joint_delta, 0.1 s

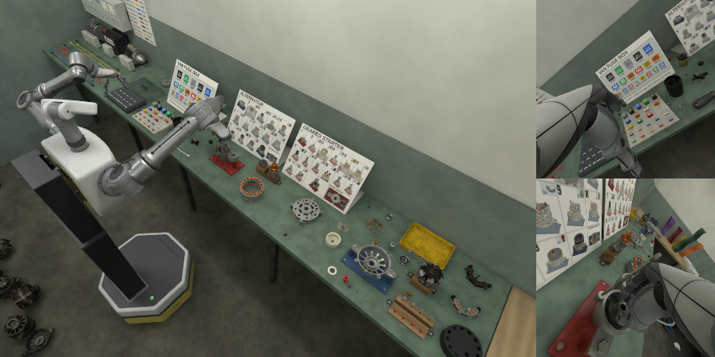R joints 108 31 -122 69 -72 92 -46, 643 -157 118, -13 0 -99, -2 -100 1, 18, tips 15 31 134, 27 65 136, 7 65 135, -11 46 60. L joints -10 85 44 138 87 -89 43, 432 457 305, 0 0 -100, -100 0 0, 104, tips 9 10 133, 25 -112 135, 6 -113 135, -11 -113 131. Torso joints 703. Base. Camera -123 -1120 1254, 50 42 -76, 66 -75 2

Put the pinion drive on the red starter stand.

R496498500498499498501485t502517495i498489496m500494498r500499501
